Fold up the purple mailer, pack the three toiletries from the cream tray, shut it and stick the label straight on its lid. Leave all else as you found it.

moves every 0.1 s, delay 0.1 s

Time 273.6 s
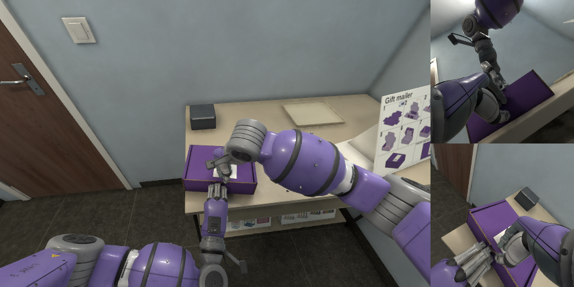C546 R509610320507598481465520591013t515533624i521559625m504561625r488561622e583569277 L507623312506547588497588453018t515470625i521438625m504437625r488436622e433596260

R501496498t500493500i501512500m500508500r500508500 L498496491t500506500i500487500m500491501r500493500
R501485497t500489500i500517500m500513500r500510499 L495491476t500509500i500484500m500487500r500491500
R507477491i500512500m500511500r500509500 L486486470i500493499m500494499e484498492
R515475480i499503500m500504500 L476483474i500502500m500500499e473494491
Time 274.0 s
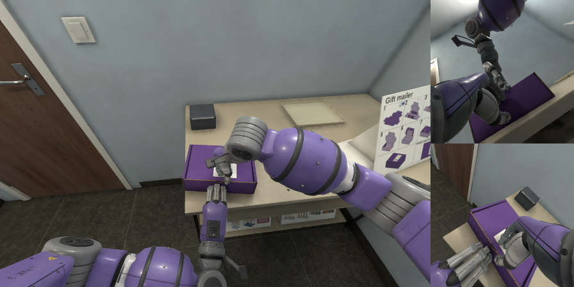C546 R509608319508598480465521591028t515526624i522570625m504568625r488568622e583568277 L505621307506547588498588453034t515475625i521425626m504427626r488430622e431596258

R520476473i500498500r500502500 L470480480i500505500e467493483
R521477472 L469481481
R521476472 L478486487
R521476472 L491495495m500501500
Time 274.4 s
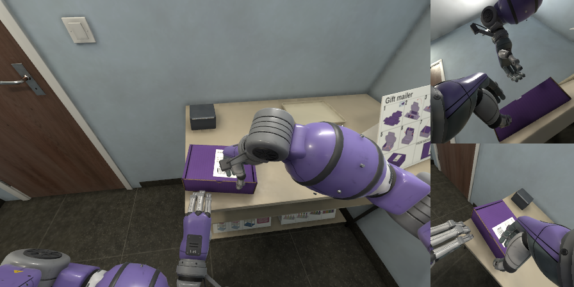C546 R518596307508598481465521591036t515521624i521573625m504573625r488573622e594563273 L493613296506547588497588453037t515479625i521427626m504427626r488427622e416592252

R515484481
R507493492 L500500500
hold
hold
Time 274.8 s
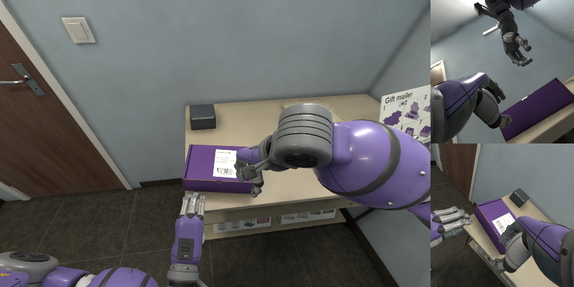C546 R523590301508598481465521591036t515521624i521573625m504572625r488573622e598561271 L492612296506547588497588453036t515479625i521427626m504428626r488427622e416592251

hold
hold
hold
L501501499
hold
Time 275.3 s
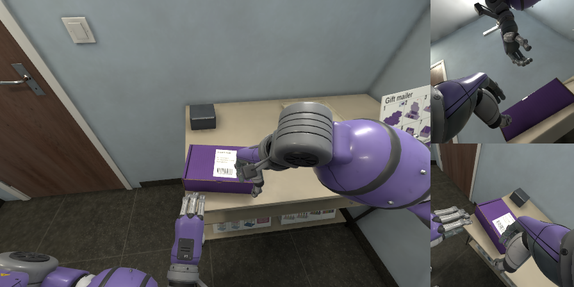C546 R523590301508598480465521591036t515521624i521573625m504572625r488573622e598561271 L492612296506547588498588453036t515479625i521427626m504428626r488427622e416592251

hold
hold
hold
hold
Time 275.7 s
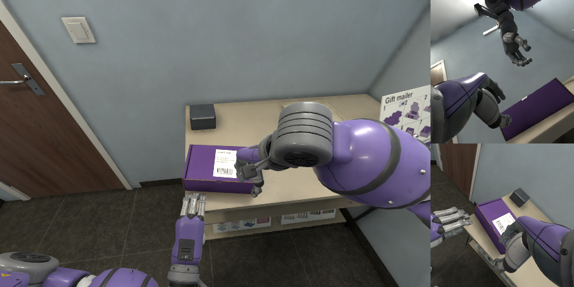C546 R523590301508598480465521591036t515521624i521573625m504572625r488573622e598561271 L492612296506547588498588453036t515479625i521427626m504428626r488427622e416592251

hold
hold
hold
hold
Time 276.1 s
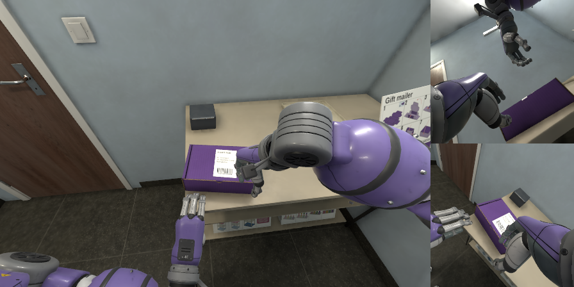C546 R523590301508598480465521591036t515521624i521573625m504572625r488573622e598561271 L492612296506547588498588453036t515479625i521427626m504428626r488427622e416592251

done
